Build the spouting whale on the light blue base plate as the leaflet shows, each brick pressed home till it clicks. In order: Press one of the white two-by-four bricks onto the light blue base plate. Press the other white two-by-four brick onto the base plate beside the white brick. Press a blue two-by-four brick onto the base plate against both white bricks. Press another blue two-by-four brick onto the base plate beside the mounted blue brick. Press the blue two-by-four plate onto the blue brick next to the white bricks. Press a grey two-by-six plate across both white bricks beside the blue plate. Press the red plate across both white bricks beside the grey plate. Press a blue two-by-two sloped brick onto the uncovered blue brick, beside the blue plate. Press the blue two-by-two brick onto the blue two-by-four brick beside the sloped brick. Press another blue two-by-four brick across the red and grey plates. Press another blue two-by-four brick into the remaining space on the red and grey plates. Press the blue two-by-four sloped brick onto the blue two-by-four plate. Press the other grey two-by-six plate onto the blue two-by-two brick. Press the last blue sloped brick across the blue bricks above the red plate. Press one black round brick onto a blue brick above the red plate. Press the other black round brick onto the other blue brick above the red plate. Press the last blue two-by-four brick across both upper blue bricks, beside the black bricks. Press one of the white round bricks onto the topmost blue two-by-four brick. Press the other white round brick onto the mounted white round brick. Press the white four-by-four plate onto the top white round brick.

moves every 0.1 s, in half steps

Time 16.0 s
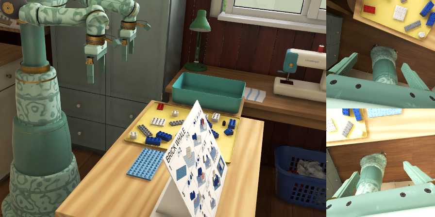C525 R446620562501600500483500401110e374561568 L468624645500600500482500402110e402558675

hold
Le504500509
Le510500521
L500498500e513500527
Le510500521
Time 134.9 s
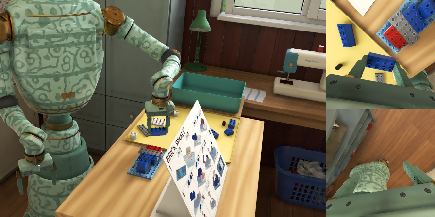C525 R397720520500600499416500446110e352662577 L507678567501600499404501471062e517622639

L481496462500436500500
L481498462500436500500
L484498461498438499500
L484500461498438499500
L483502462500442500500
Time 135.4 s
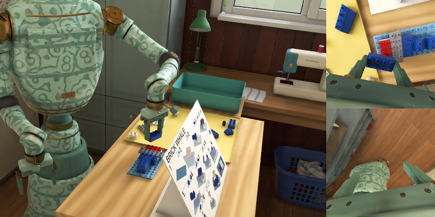C525 R397720520500600499416500446110e352662577 L503678557501600500433501426062e515622628

L482504464499448502500
L485508472497458501500
L490510479498468499500
L496508489500480500500
L497506496500490500500
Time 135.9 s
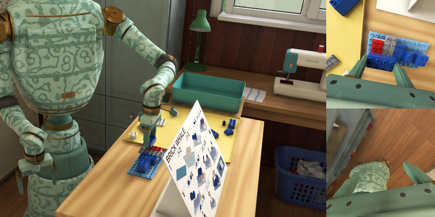C525 R397720520500600499416500446110e352662577 L499680549501600500468500405062e512623621

hold
hold
hold
L497506501e493510501
L495514502
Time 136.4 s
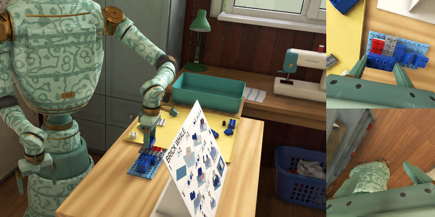C525 R397720520500600499416500446110e351662577 L499681549501600500470500405062e511624621

L496518500
L497516501
L500512500
L500508500
hold
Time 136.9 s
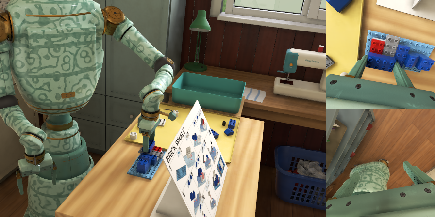C525 R397720520500600499416500446110e351662577 L499685549501600500470500405062e510626621

hold
hold
L499508502
L499516502
L499522502502500501500
L499528502
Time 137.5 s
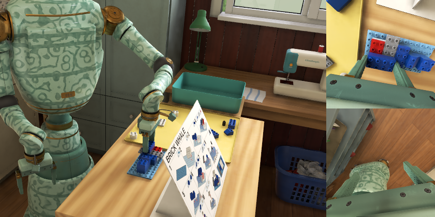C525 R396720520500600499416500446110e351662577 L499686549501600500470500405062e510627621

L499528502
L499522502
L499516502
L499506502
L499500502
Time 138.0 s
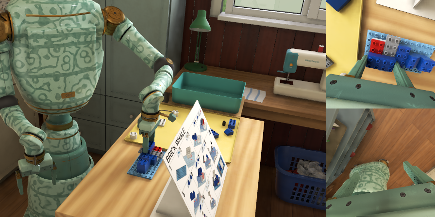C525 R396720520500600499416500446110e351662577 L499686549501600500470500405062e510627621

L499496502
L499494502
hold
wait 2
L498500499
L498502499498500499510
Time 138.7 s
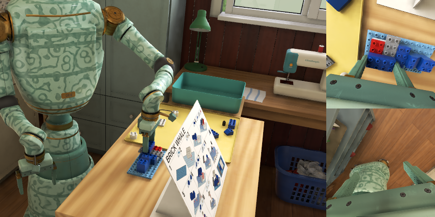C525 R397720520500600499416500446110e351662577 L499686549501600501470501405062e510626621

hold
hold
hold
L500498500
L500486500
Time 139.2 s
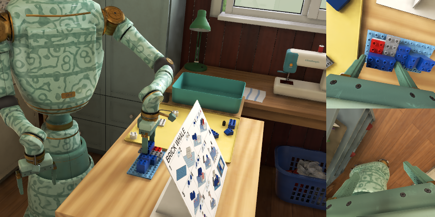C525 R397720520500600499416500446110e351662577 L499686549501600500470500405072e510627621

L500472504
L502464523
L507460548500498500500
L516466580502494501500
L522476603502488501505
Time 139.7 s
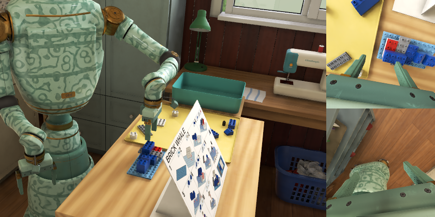C525 R397720520500600499416500446110e351662577 L501677562501600500473500404072e516622630

L531484612500480500500
L542488613500474500500
L556492608501470503500
L567494598501466503500
L582498586502464501500
